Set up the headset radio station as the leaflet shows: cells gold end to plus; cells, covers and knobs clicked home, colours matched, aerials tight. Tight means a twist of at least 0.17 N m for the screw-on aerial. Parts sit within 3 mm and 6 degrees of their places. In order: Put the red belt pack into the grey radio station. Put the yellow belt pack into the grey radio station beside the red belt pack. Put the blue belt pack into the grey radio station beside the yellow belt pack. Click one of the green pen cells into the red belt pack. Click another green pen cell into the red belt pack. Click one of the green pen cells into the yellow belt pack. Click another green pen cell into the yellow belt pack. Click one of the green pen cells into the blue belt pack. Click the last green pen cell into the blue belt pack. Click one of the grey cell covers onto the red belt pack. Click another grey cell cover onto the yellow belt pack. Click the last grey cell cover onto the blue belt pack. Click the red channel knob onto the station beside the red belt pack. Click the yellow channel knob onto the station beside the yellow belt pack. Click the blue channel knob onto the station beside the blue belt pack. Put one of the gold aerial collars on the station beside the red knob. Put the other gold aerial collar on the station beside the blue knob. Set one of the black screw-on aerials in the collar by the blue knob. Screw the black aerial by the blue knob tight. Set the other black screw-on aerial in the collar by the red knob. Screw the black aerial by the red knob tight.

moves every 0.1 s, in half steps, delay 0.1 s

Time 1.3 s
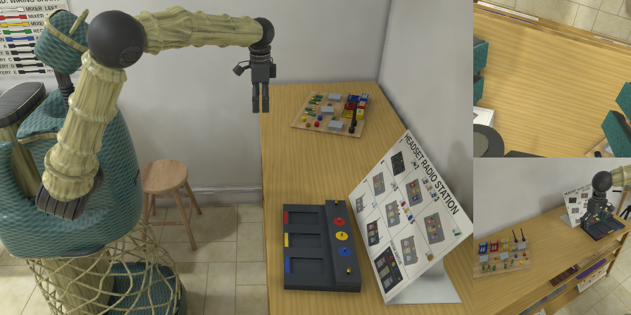C535 R514648540500600501506499600112e435563453

hold
B500500503
B500500511
B500500521
R500500504 B500500532
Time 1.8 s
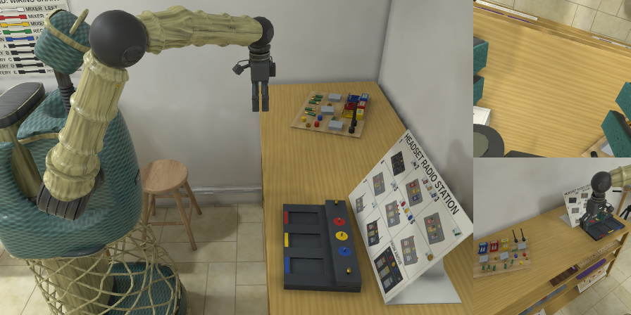C535 R513648545500600501503499600112e437563456

B500500542
B500500551
B500500559
R499500502 B500500566
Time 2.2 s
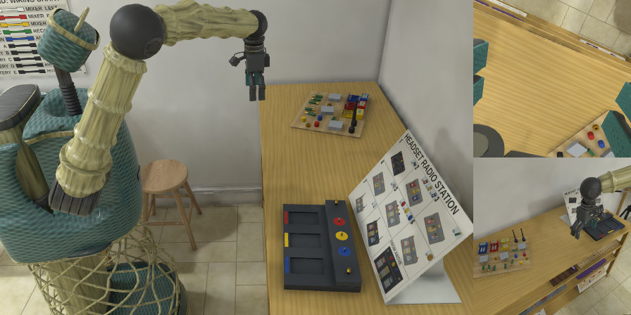C535 R508648568500600501488499599112e446563469

B500500571
R498500503 B500500576
B500500580
B500500580
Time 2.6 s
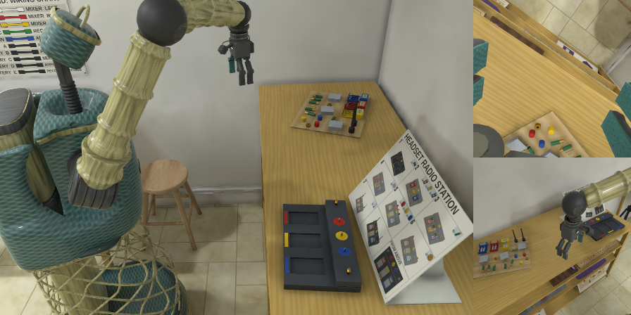C535 R494648602500600500466500594112e456563491

B500500579
B500500578
B500500575
B500500570
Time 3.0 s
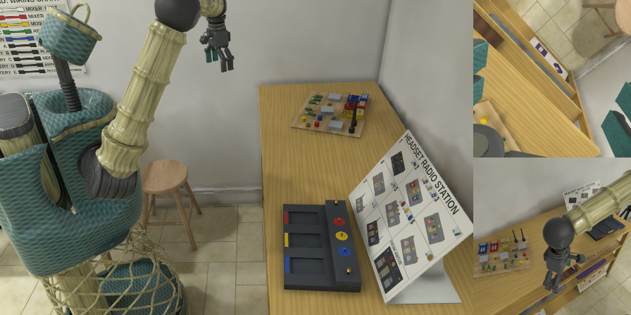C535 R472648632500600500445500583112e461563515

B500500564
B500500557
R501500498 B500500548
B500500539
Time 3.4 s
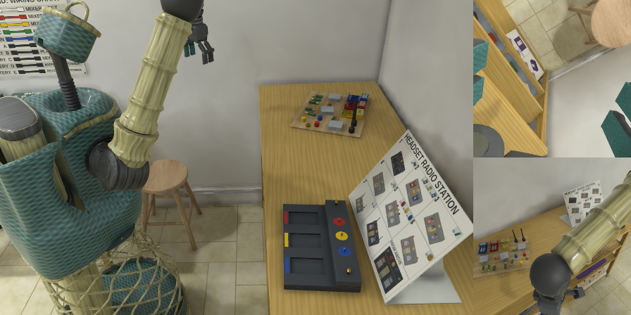C535 R451648651500600500431500573112e460563534

B500500529
R501498498 B500500518
B501500508
R504500498 B508500507
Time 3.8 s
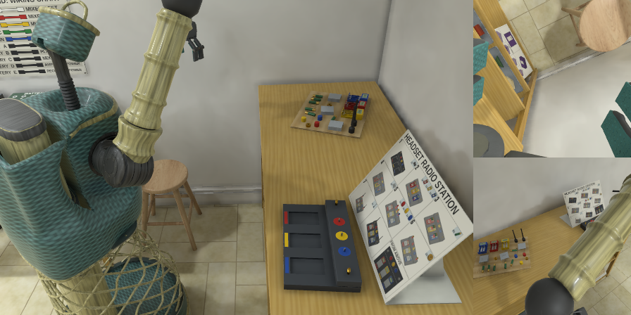C535 R443648656500600500427500568112e460563540

R503500499 B521500515
B534501525
B546501534
B554502540
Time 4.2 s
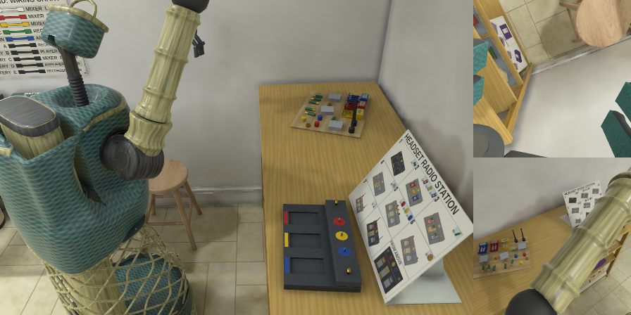C535 R443648672500600500422499563112e467563557

R499500502 B559502545
B560502544
B555502541
B548502536
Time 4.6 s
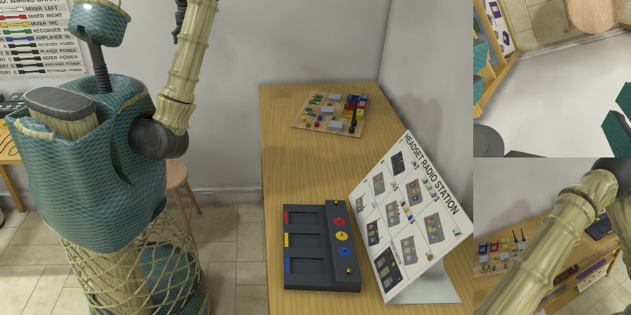C535 R439648702499600500415499552112e478563591

B536501526
B522501515
R501496494
hold
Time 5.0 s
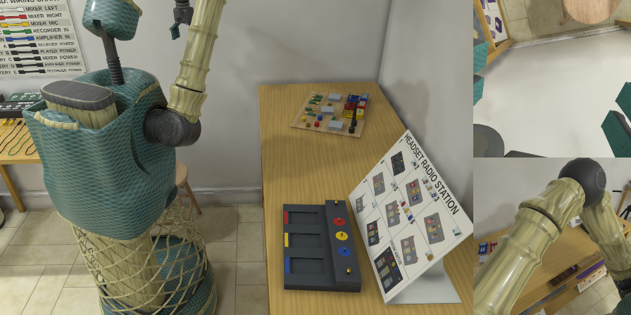C535 R436648714500600500412500548112e481563605

hold
hold
B500500500
Re476490493
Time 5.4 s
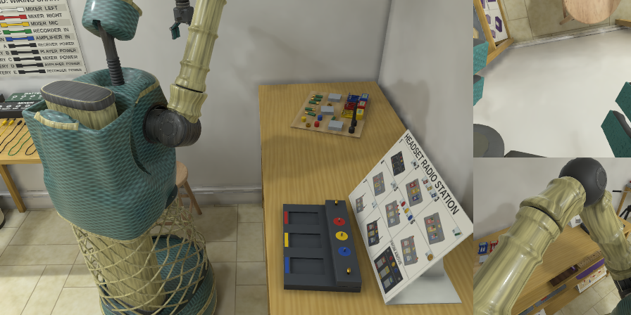C535 R436648714500600500412500548112e481563605

Re448476486
Re433472484
Re430474485
Re429478487
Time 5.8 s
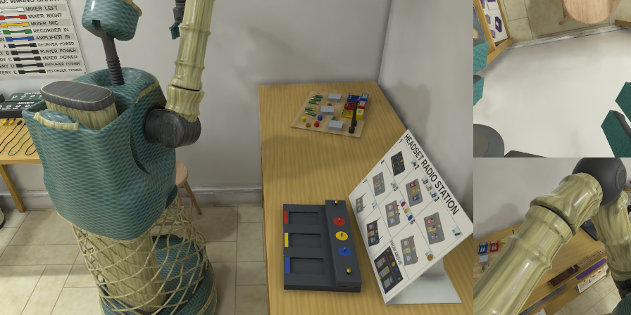C535 R436648713499600500412499548112e468558602

Re430482490
Re451488493
hold
hold
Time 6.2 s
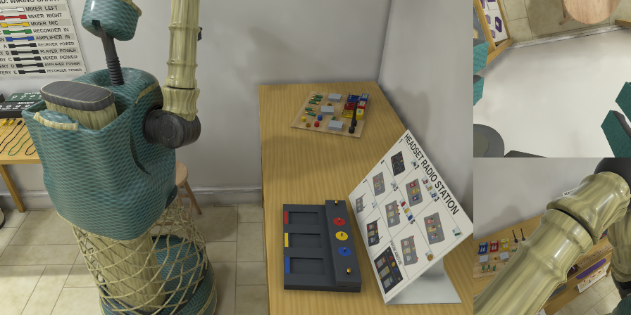C535 R436648713500600500412499548112e458555600

R527506493
R550512485500502500460
R580520477500508500460
R602526471500512500460
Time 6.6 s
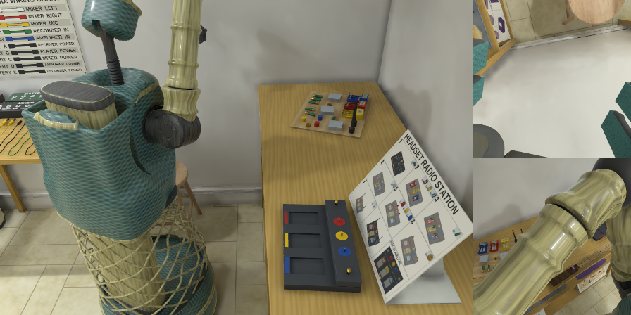C535 R446650711499600500413499550102e463555598

R613530468500518500467
R618530467500524500500e548502472
R617530466498528499500e544504475
R618530467499530497500e539504476
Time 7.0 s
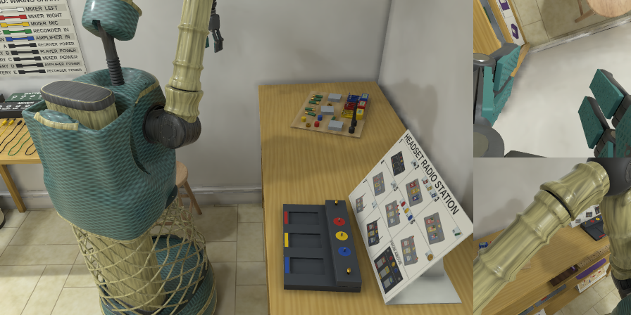C535 R471657704499600500423499564070e474556592

R618530467499528497500
R618530467501528498500
R618532467501528498500
R617530466498528499500
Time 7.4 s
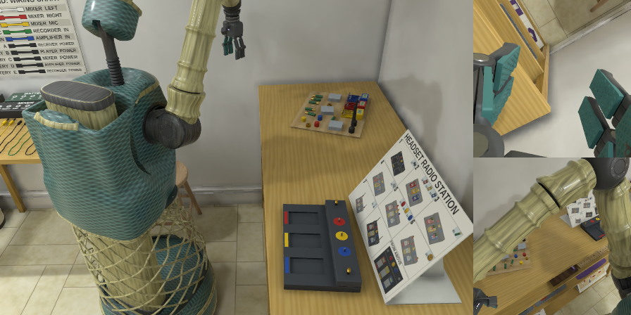C535 R497664697499600501438499579070e482557588

R618530467498530499500e539512492
R618530467499530497500e541514493
R618530467499528497500
R618530467499528497500
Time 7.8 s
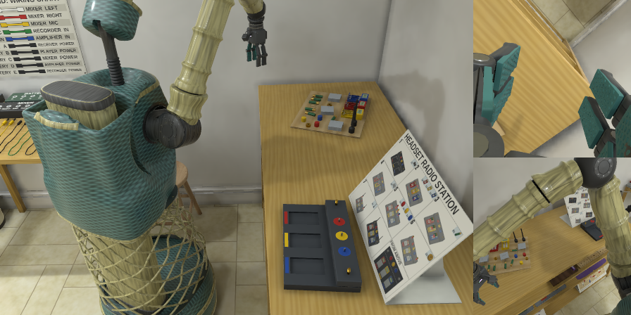C535 R523671690499600500457500590070e492560586

R617530468501528498500
R619530469501528498500e546522501
R620528468499528497500e546526504
R618530467499530497500e544528507
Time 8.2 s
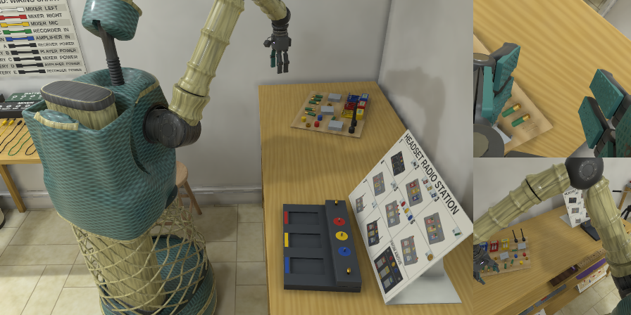C535 R549678683499600500476500597070e502565586

R617530468499530497500e546530508
R617530468501528498500e547532511
R620530468501528498500e547536511
R617530468498528499500e550540513
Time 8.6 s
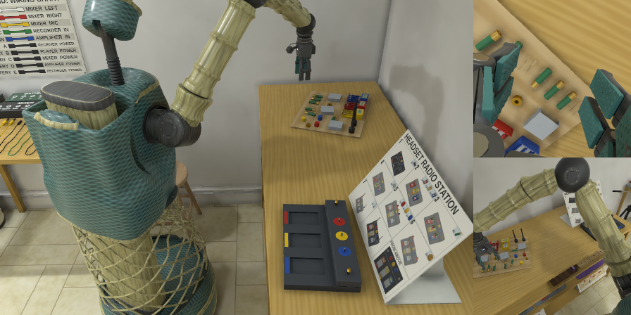C535 R575685676499600500498500600070e513573588

R617528468499528497500e550542513
R619530469501528498500e550546513
R617530468501528498500e552552514
R617530468499530497500e554556515
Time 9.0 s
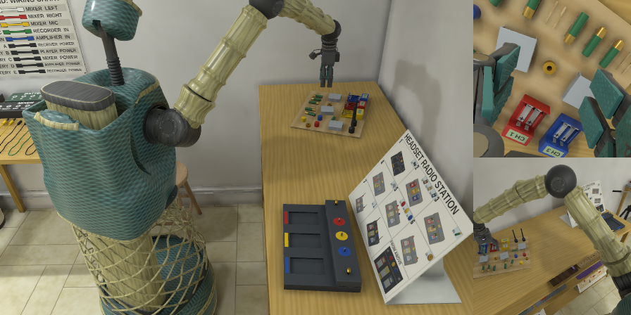C535 R601691669499600500519500598070e524583591

R617532468499528497500
R616532470501524498500
R614538471501520498500
R603542474501514498500
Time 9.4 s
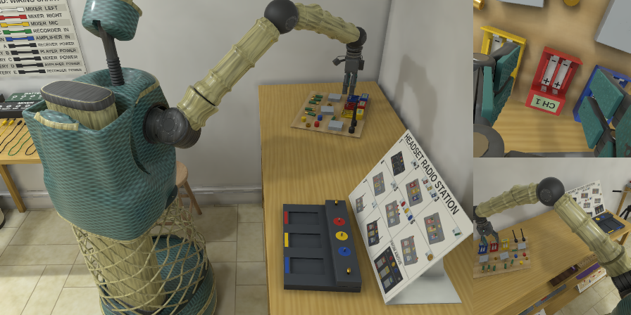C535 R626699662499600500537500593070e537598594

R575544481
R545540489499502497500
R518522497
R503504502
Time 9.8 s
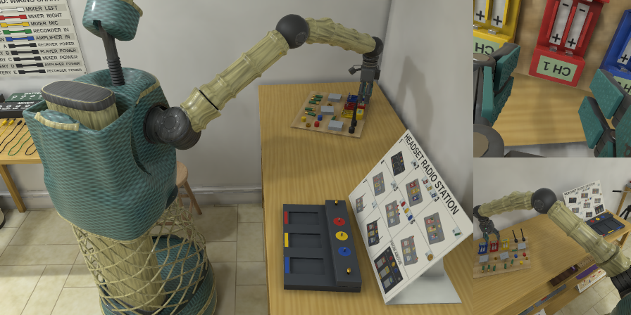C535 R638708658499600499540501592070e544609596

hold
hold
hold
hold
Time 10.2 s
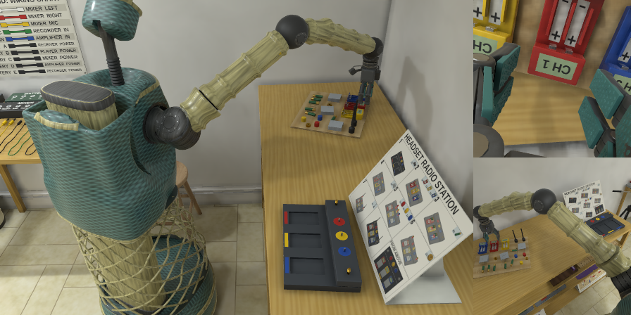C535 R638707659500600500540500592070e543609596

hold
R496496502
hold
hold
hold
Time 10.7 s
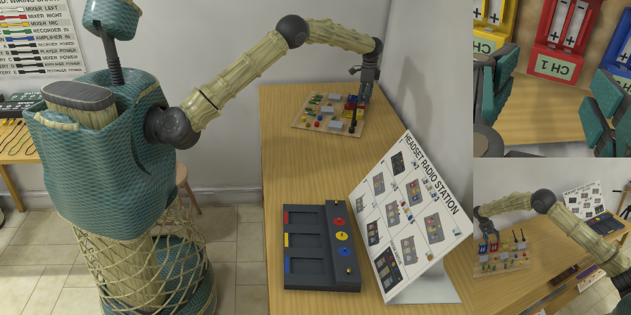C535 R638707659500600500540500592070e543609596

R494506503
R488514505
R491516504502498501500
R495514501
R497520501
